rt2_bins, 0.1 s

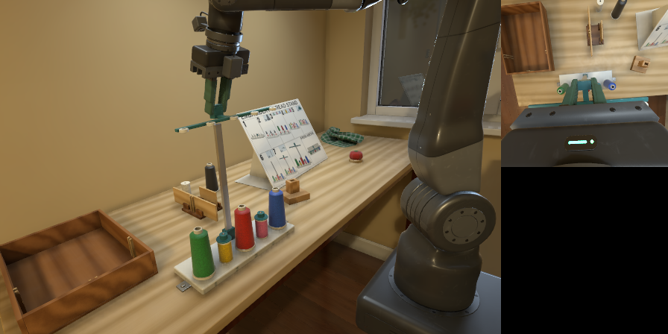R 458 211 342, 34 -1 -94, -1 -100 1, 24. Base. Camera -32 606 419, 67 -66 -33, -72 -69 -7

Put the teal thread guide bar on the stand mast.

0 128 128 128 128 128 128 255 128 128 128
